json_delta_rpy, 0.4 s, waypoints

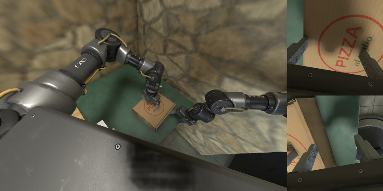R 392 -124 75, 14 31 -94, -39 -85 -34, 79. L 449 73 77, 1 2 -100, -42 -91 -2, 110. Base. Head 17 57. Camera 116 20 684, 52 16 -84, 29 -96 0

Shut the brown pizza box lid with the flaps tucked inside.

{"right": {"position": {"x": -0.3, "y": -1.8, "z": 11.8}}, "left": {"position": {"x": 1.7, "y": 2.9, "z": 21.7}, "rotation": {"roll": 0.2, "pitch": 0.1, "yaw": 0.0}}, "base": {"forward": -0.2, "left": 0.0, "turn_left": 0.0}, "head": {"pan": -0.1, "tilt": 0.0}}
